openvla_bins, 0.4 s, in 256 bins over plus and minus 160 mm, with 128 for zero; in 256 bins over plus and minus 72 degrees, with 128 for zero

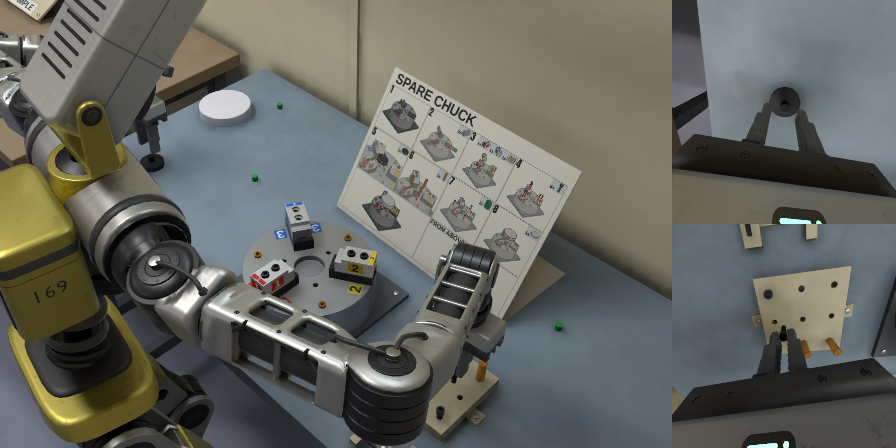R 182 213 1163, 1 74 68, -78 -42 47, 10. L -395 -172 1627, 0 73 68, 70 49 -53, 34. Base. Camera 1032, -1 -74 -68

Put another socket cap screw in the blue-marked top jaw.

91 76 140 128 78 82 0 128 128 128 128 128 128 79 128 128 128
